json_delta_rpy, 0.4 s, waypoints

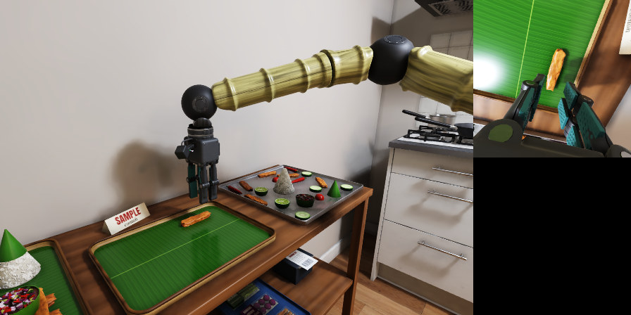R 892 -142 929, 1 -1 -100, 96 -30 1, 34. Camera 490 369 1195, 49 -83 -26, -86 -50 0

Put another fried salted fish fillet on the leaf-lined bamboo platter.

{"arm": {"position": {"x": -19.8, "y": -101.1, "z": 33.6}, "rotation": {"roll": 0.2, "pitch": -0.2, "yaw": -6.9}, "grip": 0.43}}
